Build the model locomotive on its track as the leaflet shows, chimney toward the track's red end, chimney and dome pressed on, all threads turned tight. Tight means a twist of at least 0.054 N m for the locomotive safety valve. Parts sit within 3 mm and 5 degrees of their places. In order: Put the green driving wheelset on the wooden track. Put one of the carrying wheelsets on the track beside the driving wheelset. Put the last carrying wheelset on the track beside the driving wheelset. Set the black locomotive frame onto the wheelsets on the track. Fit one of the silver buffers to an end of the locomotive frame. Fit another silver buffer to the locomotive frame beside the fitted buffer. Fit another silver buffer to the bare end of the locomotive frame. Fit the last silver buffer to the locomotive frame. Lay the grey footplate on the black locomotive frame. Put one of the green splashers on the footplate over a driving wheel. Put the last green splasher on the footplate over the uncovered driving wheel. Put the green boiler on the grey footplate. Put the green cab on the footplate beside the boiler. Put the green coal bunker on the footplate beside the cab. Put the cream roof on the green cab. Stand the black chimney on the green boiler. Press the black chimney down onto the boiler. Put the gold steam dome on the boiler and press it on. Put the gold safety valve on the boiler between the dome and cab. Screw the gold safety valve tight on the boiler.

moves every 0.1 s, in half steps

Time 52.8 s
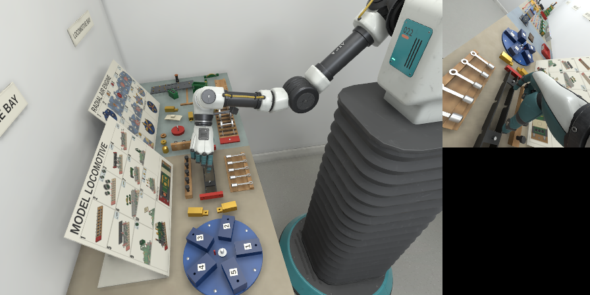C543 R476662404486599500504500400060t512486622i521580625m506543574r490540566l479540559e557613430

R505544494
R501536498
R502526501
R501512506
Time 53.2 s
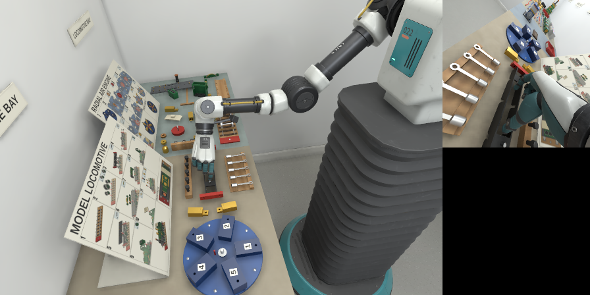C543 R476670404487599500504501400060t512486622i521580625m506543574r490540566l479540559e556612430

R502502504
hold
hold
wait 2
Ri500514500
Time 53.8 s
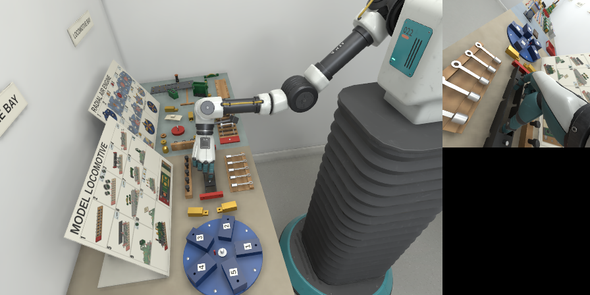C543 R476671405486599500504501400060t512486622i521580625m506543574r490540566l479540559e556612431

Ri500517499
Ri501522497
Ri502521495
Ri502521494
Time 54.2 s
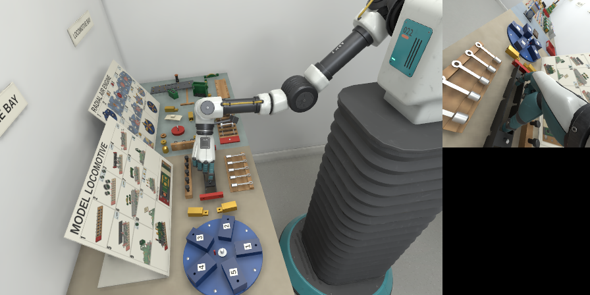C543 R476671405486599500504501400066t512489623i521597625m506543574r490540566l479540559e556612431

Rt499496499i502521493
Rt499491497i502521492
Rt498485493i501521491
Rt498478490i501521491
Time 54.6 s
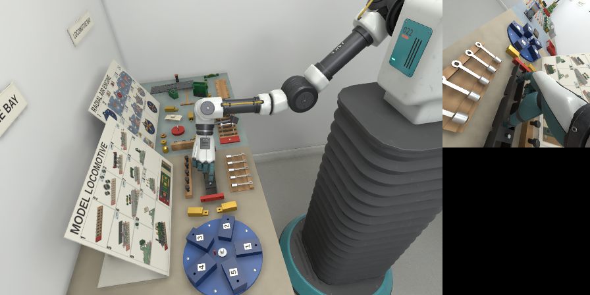C543 R476671405486599501504502400064t512495625i523605624m506543574r490540566l479540559e556612430

Rt499474487i500520490
hold
hold
hold
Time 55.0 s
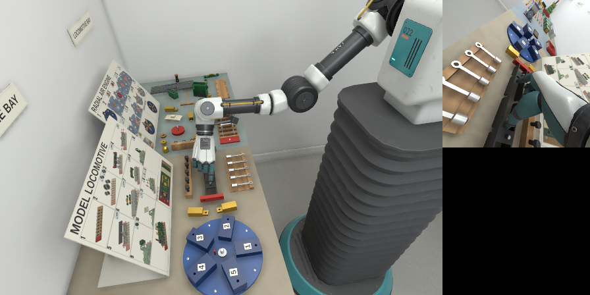C543 R476671405487599500504501400066t512493623i521604625m506543574r490540566l479540559e556612431

hold
hold
R503490500
hold
